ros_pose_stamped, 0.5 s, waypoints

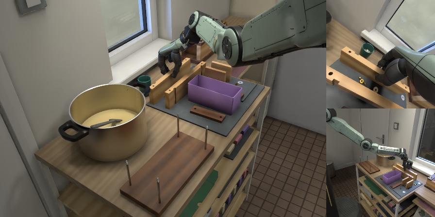R 570 -565 80, 0 0 -100, 97 -26 0, 14, tips 19 40 148, 31 73 150, 7 74 149, -13 50 69. Base. Camera 197 442 703, 30 -74 -60, -94 -35 -4
pose: {position: {x: 0.5695, y: -0.5653, z: 0.0801}, orientation: {x: -0.793, y: -0.609, z: 0.001, w: 0.001}}
gripper: {position: 0.0139}
thumb: {thumb_x: 0.0192, thumb_y: 0.0405, thumb_z: 0.1484}
index: {index_x: 0.0309, index_y: 0.0731, index_z: 0.1500}
middle: {middle_x: 0.0075, middle_y: 0.0739, middle_z: 0.1494}
ring: {ring_x: -0.0131, ring_y: 0.0496, ring_z: 0.0687}
base: {forward: 0.0000, left: 0.0000, turn_left: 0.000}

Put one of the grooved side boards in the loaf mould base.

pose: {position: {x: 0.5649, y: -0.5607, z: 0.1655}, orientation: {x: -0.793, y: -0.609, z: 0.001, w: -0.001}}
gripper: {position: 0.0000}
thumb: {thumb_x: 0.0226, thumb_y: 0.0681, thumb_z: 0.1376}
index: {index_x: 0.0285, index_y: 0.0577, index_z: 0.1445}
middle: {middle_x: 0.0069, middle_y: 0.0610, middle_z: 0.1435}
ring: {ring_x: -0.0136, ring_y: 0.0511, ring_z: 0.0677}
